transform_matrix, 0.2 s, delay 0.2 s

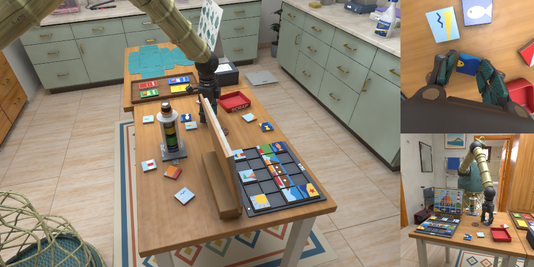R 866 -278 30, -1 0 -100, 90 43 -1, 55. Base. Camera 238 -891 653, 53 57 -63, 70 -71 -6
matrix: -0.434 0.901 -0.007 0.866 0.901 0.434 0.001 -0.278 0.004 -0.006 -1.000 0.030; gripper: 0.055
base: 0.000 0.000 0.000

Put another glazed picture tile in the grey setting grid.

matrix: -0.434 0.901 -0.004 0.866 0.901 0.434 0.000 -0.278 0.002 -0.004 -1.000 0.024
